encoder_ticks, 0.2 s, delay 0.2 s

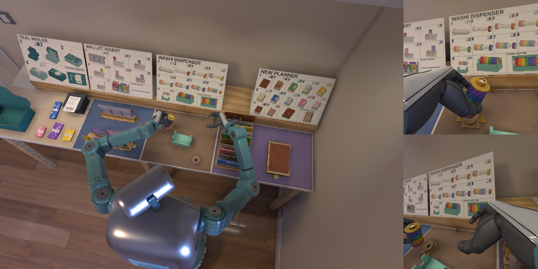R joints 60 33 -32 85 74 -55 43, 651 -134 177, 0 82 -58, 100 -1 0, 33, tips 15 13 124, 15 80 125, 7 43 74. L joints 81 40 -77 104 31 -62 107, 636 111 133, 30 -51 -81, -91 -40 -9, 22, tips 15 -21 124, 15 -72 125, 6 -44 64. Torso joints 241. Base. Camera -79 -223 1482, 44 8 -90, 18 -98 0
2726,2425,1686,3012,2888,1418,2532,33,15,13,124,15,80,125,7,43,74,2972,2502,1176,3234,2405,1345,3262,22,15,-21,124,15,-72,125,6,-44,64,241,0,0,2048

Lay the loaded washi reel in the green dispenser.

2726,2425,1686,3012,2888,1419,2531,34,15,13,124,15,81,125,7,44,73,3067,2410,1133,3198,2501,1207,3112,7,17,-45,118,18,-50,119,6,-45,63,241,0,0,2048
